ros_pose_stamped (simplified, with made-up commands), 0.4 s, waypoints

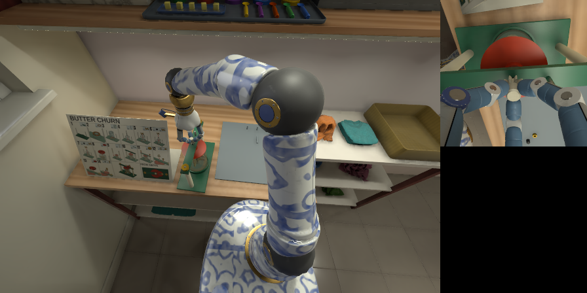R 418 301 214, 0 0 -100, 78 -62 0, 12, tips 0 -14 146, 12 6 146, -12 7 146. Base. Camera 13 156 737, 58 4 -81, 7 -100 0
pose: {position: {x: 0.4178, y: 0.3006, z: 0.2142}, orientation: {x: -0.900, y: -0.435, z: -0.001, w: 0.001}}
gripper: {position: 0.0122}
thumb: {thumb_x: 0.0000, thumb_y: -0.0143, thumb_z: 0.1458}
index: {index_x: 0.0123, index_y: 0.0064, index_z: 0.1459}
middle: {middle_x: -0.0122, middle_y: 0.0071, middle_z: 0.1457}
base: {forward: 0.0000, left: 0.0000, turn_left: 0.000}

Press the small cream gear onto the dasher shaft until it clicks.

pose: {position: {x: 0.4176, y: 0.3006, z: 0.2112}, orientation: {x: -0.899, y: -0.439, z: 0.007, w: -0.002}}
gripper: {position: 0.0000}
thumb: {thumb_x: 0.0000, thumb_y: -0.0018, thumb_z: 0.1393}
index: {index_x: -0.0037, index_y: -0.0026, index_z: 0.1359}
middle: {middle_x: 0.0038, middle_y: -0.0039, middle_z: 0.1352}
base: {forward: 0.0000, left: 0.0001, turn_left: 0.000}
